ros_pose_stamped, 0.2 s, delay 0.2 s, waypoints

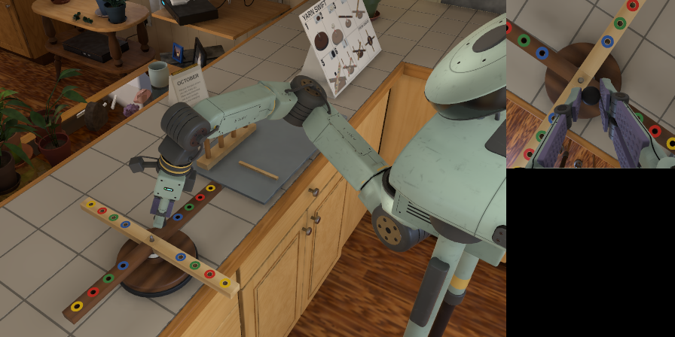R 627 348 143, 26 22 -94, 65 -76 0, 24. Base. Camera -13 738 869, 52 -56 -64, -75 -66 -3
pose: {position: {x: 0.6266, y: 0.3481, z: 0.1425}, orientation: {x: -0.924, y: -0.341, z: -0.162, w: 0.058}}
gripper: {position: 0.0242}
base: {forward: 0.0000, left: 0.0000, turn_left: 0.000}

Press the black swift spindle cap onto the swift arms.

pose: {position: {x: 0.6316, y: 0.3735, z: 0.1375}, orientation: {x: -0.917, y: -0.357, z: -0.165, w: 0.063}}
gripper: {position: 0.0003}
base: {forward: 0.0000, left: 0.0002, turn_left: 0.000}
